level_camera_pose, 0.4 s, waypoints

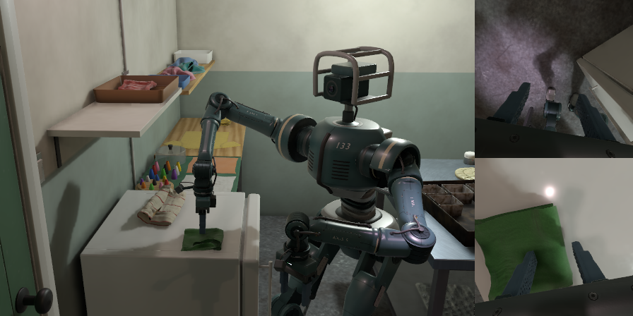R -122 743 1461, -3 100 -4, -5 4 100, 52. L 156 760 1088, 0 100 0, -65 0 76, 67. Base. Camera 773, 0 32 95, 100 0 0
R470686615497600496495504600052 L539690522500600500435500576067 B500500500

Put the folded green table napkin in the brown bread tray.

R470690615497600496495504600052
